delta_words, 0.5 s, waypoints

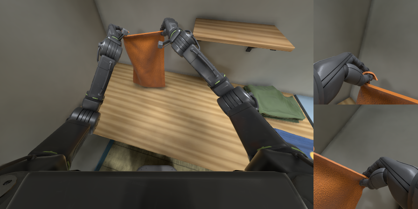R 28 225 603, -32 59 74, -5 -79 61, 0, tips 13 33 105, 18 43 106, 4 40 106, -10 38 103, -23 40 91. L -168 226 603, 40 36 84, 71 46 -54, 0, tips 16 -32 104, 19 -43 106, 2 -40 107, -11 -39 102, -23 -40 92. Base. Head 0 55. Camera 642, 0 82 57, 100 0 0

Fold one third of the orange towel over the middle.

R down 6 near 6 tipaway 0t504533483i497480491m500492495r500500500l500500500 L down 6 near 5 tipaway 0t501470484i497518492m502509494r500500500l500500500 B500500500
